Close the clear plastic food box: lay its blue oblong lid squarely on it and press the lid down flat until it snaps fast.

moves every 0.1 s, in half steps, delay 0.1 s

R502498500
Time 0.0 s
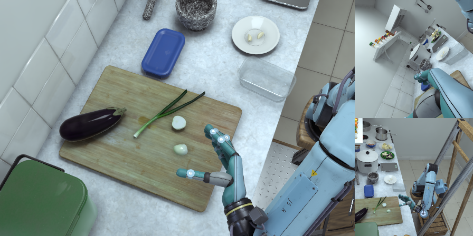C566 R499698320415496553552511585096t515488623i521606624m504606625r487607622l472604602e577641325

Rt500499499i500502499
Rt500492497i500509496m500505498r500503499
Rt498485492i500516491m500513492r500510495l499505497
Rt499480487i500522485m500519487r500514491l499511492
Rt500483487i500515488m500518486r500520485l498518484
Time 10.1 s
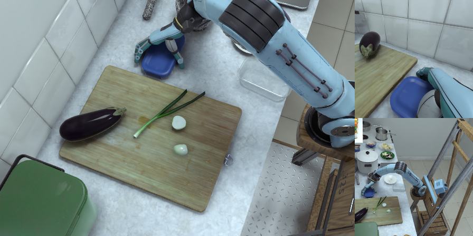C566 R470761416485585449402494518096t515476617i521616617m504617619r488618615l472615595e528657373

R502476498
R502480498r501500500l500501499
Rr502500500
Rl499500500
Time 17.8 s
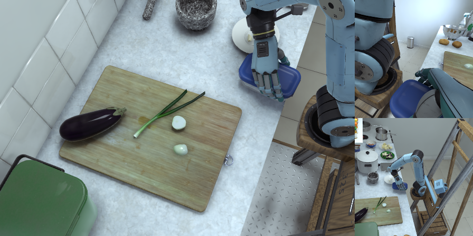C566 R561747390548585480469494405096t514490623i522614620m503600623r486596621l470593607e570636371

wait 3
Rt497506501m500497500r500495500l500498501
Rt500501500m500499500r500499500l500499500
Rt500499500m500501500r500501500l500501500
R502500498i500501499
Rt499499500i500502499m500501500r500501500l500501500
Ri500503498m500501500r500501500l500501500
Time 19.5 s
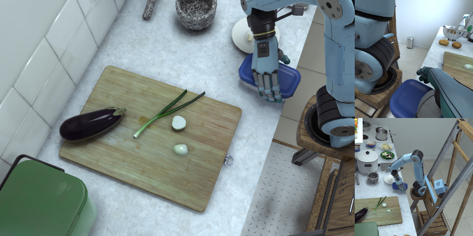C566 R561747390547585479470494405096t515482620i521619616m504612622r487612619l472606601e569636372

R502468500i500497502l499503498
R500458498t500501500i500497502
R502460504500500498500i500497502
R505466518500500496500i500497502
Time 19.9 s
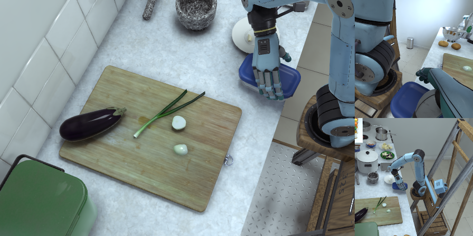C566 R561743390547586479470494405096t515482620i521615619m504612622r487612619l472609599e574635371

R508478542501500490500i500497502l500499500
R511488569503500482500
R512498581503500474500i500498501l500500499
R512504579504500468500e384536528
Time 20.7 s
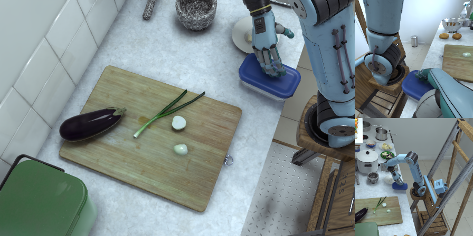C566 R564740407563575481469502405096t516483620i521611621m504612622r487612619l473606601e556641376

R502526506500500498500l500502498
R504530504
R504534502m500499501r497496502l499503498
R504538502r494495503l498504497
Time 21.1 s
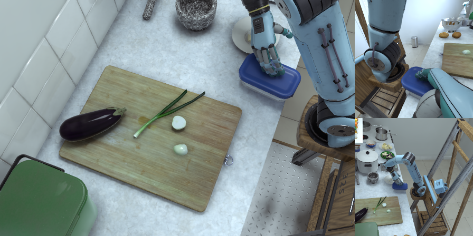C566 R563743409563575479468500405096t516483620i521611621m505613622r494616616l474606601e551643379

R506538502r492493504l496503498
Rr490491505l494503498
Rm497497501r488489506
Rm496496501r487488507l492502498
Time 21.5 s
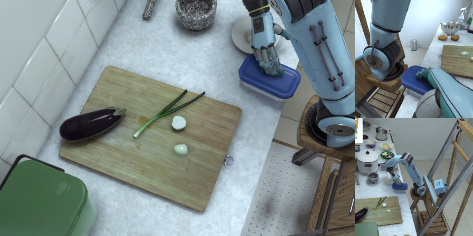C566 R563745410561575475468495405096t515483620i521611621m509615622r497618615l477609599e548645382

Rm496495501r486486507l492502498
R504524494m495494502r485484508l491502498
Rm494494502r484482508l490502498
R505516490m493493502r483481508l490502498
R507508484m493493502r482480508l489502498
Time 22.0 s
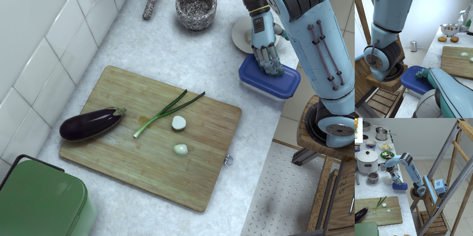C566 R563746410560576474468493406096t516483620i521611621m509614622r497618615l476609598e548646383

R507500480m493493502r482479508l489503497
R509494476m494497501r483479507l491504496
R509488474m498501500r484480506l493503496
R509482474m501503499r485482505l497504495
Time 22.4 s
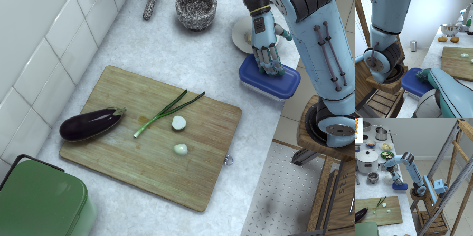C566 R563743408560576475468494406096t516483620i521611621m503608624r491612619l467610599e551644381

R509468478m502503499r487484504l504500499
R507450482r490488503l506499500e564472461
R499422484r495492501l506499501e584468460
R487396483r504508498l503501499e600466463
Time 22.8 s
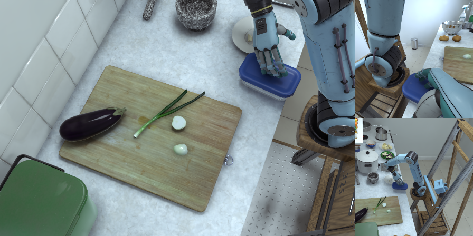C566 R564739405562575478468499405096t515483620i521611621m504611623r478600623l467609599e559640376

R477384481r508510498l504500500e604470471
R473390479r508511497l503502498
R475412481r505509497l503501499
R479436483r503506498
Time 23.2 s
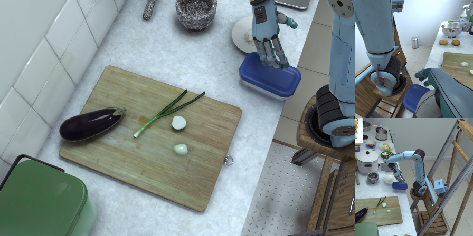C566 R561721402564574481469502405096t516483620i521611621m504611623r485606621l470608600e576635371

R487462487l500503498
hold
R498494496
Rl500500499
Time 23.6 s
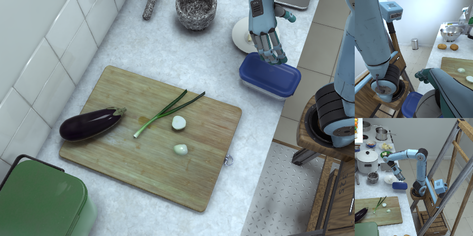C566 R559713400564574481469503405096t516483620i521611621m504611623r487612619l472608600e582634370

Rl500499500
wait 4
R502500500
hold
hold
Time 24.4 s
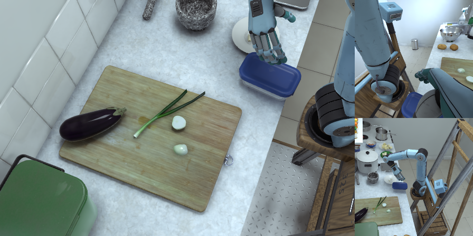C566 R558713400564574481469502405096t515483620i521611621m504611623r487612619l471609599e581634370

hold
hold
hold
hold
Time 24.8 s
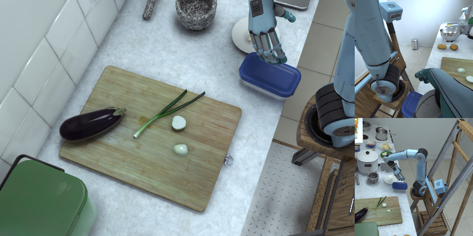C566 R559713400564574481469502405096t515483620i521611621m504611623r487612619l471609599e581634370

hold
hold
hold
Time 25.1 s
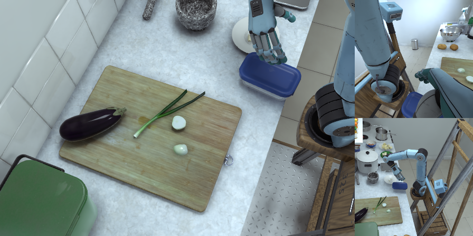C566 R558713400564574481469502405096t515483620i521611621m504611623r487612619l471609599e581634370

hold
hold
hold
hold
hold
R500498498
done
